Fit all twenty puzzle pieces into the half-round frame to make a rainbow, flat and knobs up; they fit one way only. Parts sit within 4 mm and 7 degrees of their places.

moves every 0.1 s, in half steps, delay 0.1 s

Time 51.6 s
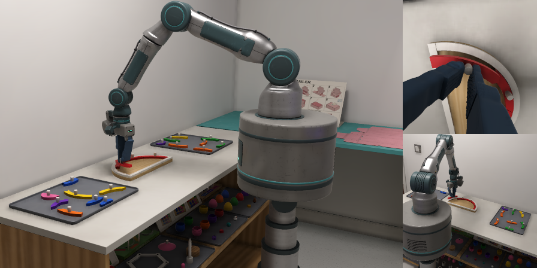C514 R426634674500600500434500575010e482494661

R502512501
R501514498
R503514497
R503512497
R503512500
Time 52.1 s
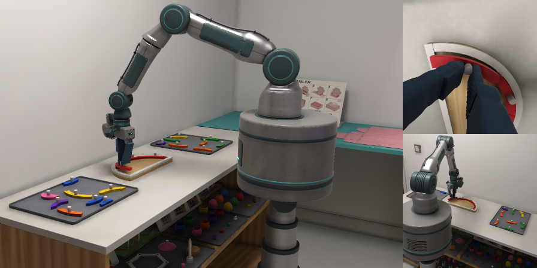C514 R426638674500600500434500575010e481498661

R502510501
R502508501
R501506498
R503506497
R501504496
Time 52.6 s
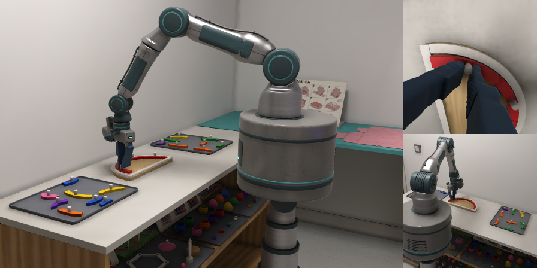C514 R426641674500600500434500575010e480500661

R501504498
R501504498
hold
hold
hold
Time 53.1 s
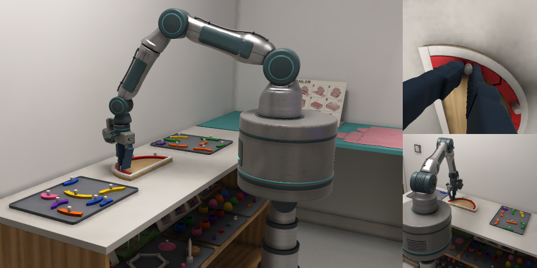C514 R426642673500600500434500575010e480501661

R500500500500500500508
hold
hold
hold
R503496500
R502488501
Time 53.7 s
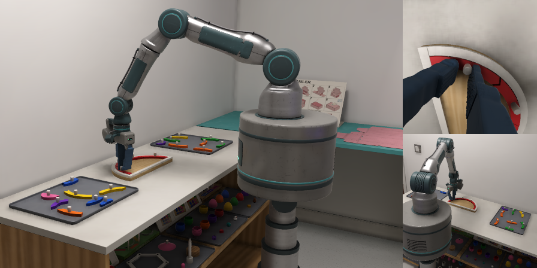C514 R425642673500600500434500575018e480501661

R502470501
R503448503
R516440522500490500500
R534446552500474500500
R553462582500462500500
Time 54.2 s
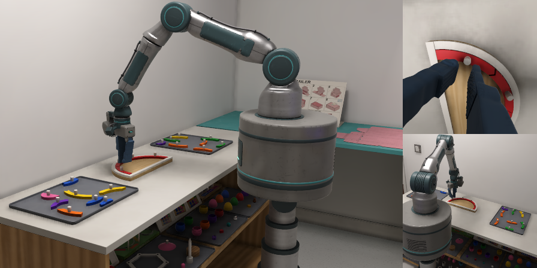C514 R427632677500600500430500572018e484491664

R563480600500454500500
R568492608500450500500
R569498608500448500500
R571498607500446500500
R571498607502446499500
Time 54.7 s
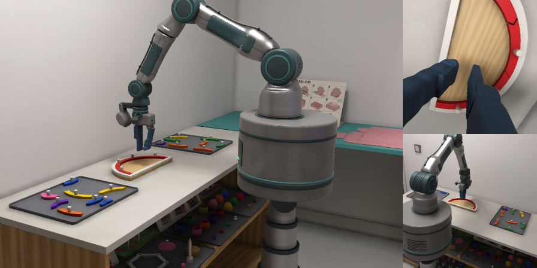C514 R444629704499600499406499535018e494487681

R570496608502448499500
R570496606502448500500
R569498606502446500500
R569498606502446498500
R570498608500448498500
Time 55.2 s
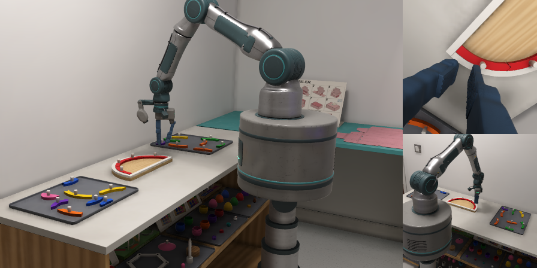C514 R464629735500600500402500483018e506487699

R568496607500448500500
R570498606502448501500
R568496607502446501500
R570498606503446499500
R570498607503448499500
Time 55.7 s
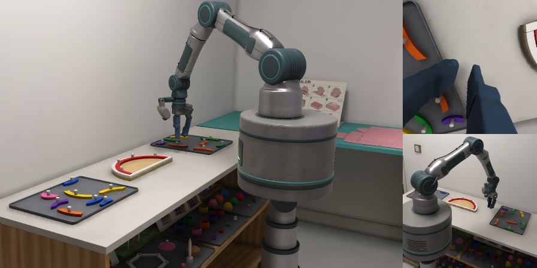C514 R480629762499600499418499443018e519493714

R569498607502448501500
R569498605500448500500
R566500602501450499500
R561504594502454499500
R551514577503462501500
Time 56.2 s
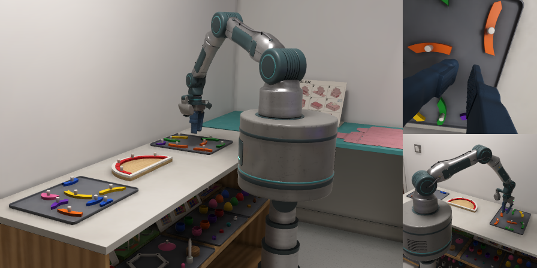C514 R497630790500600499452499412018e531504727

R538524555503472501500
R522528532502484499500
R509526512502492499500
R502518499502498499500
hold
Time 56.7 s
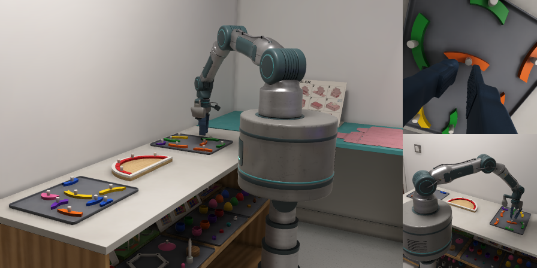C514 R504637801500600500469500405018e534514731

R501498497
hold
hold
R499510496
R498522494500502500500
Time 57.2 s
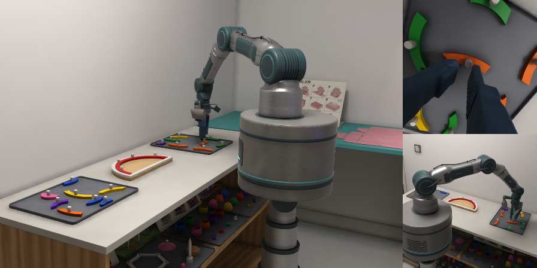C514 R504638801500600500469500405018e534515731

R499530496
R499526498
R501522497
R501514497
hold
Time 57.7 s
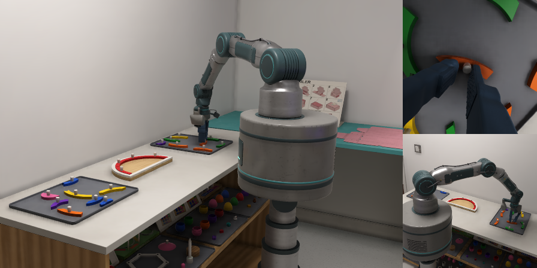C514 R503645800500600500468500405018e533521732

hold
R503500497500500500491
hold
hold
hold
